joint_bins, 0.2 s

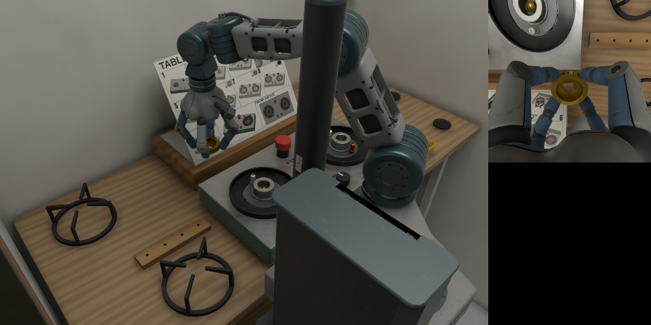R joints -51 -65 26 81 1 73 -20, -16 522 211, 0 1 -100, -70 71 1, 51, tips 0 -35 157, 35 0 157, 0 35 157, -35 0 157. Torso joints 587. Base. Camera -474 -173 832, 49 59 -64, 76 -65 -2

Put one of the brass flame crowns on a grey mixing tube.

153 103 101 168 128 115 128 58 128 128 128 128 128 128 128 128 128 128 128 128 128 128 128 128
